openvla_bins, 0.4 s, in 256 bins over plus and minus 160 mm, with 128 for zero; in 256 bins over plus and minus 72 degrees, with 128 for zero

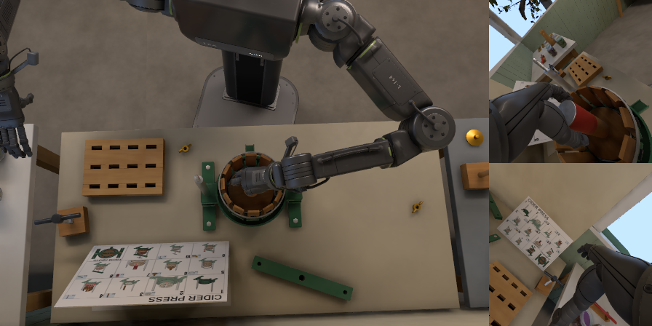R -483 -83 946, 1 31 95, 11 94 -31, 81, tips 13 -31 89, 18 110 90, 3 111 91, -10 111 88, -26 106 69. L 24 43 1074, 3 19 98, 100 -4 -2, 64, tips 12 -3 105, 20 -78 105, 4 -81 105, -9 -34 55, -18 -33 50. Base. Camera 2048, 0 -21 -98

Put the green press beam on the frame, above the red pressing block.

128 128 128 128 128 128 255 128 128 128 128 128 128 128 128 128 128 128 128 128 128 128 128 127 122 128 128 128 193 128 128 128 128 130 128 128 131 128 128 128 128 128 128 128 128 128 128
